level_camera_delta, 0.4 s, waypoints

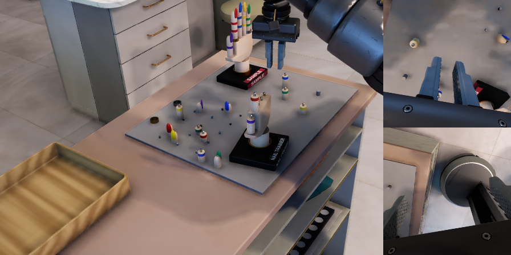R 550 448 1175, 0 100 0, 98 0 -21, 110. L 175 541 1080, 0 100 -1, -91 0 42, 18. Camera 708, -5 56 83, 100 8 0

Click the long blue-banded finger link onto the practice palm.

R500500500 L551563635501500500500
